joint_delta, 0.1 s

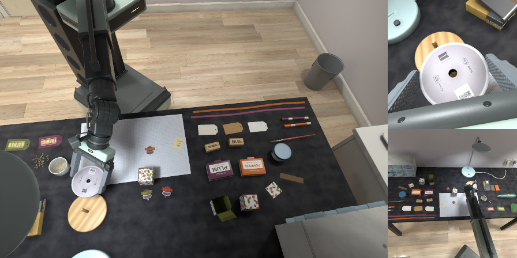R joints 38 157 -32 -61 -128, 606 -590 105, 9 -67 -74, -99 -14 0, 105. Torso joints 544. Camera 958 -567 855, -22 41 -88, 81 59 7

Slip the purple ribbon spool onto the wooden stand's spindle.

R501500504501495491
